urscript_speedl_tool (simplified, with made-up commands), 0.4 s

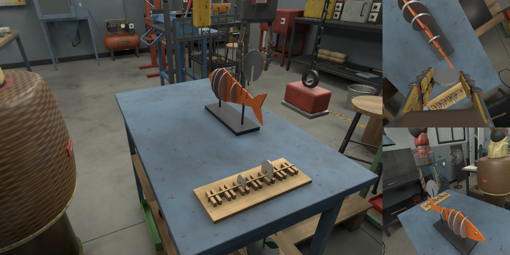R 183 201 735, 0 100 0, 99 0 -14, 60. Base. Camera 459, -2 50 87, 100 3 0

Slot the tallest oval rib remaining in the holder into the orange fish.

speedl(in_tool([0.198, -0.089, 0.008, 0.00, -0.01, -0.71]), a=5)
rq_move(163)
set_base([0.000, 0.000, 0.000])
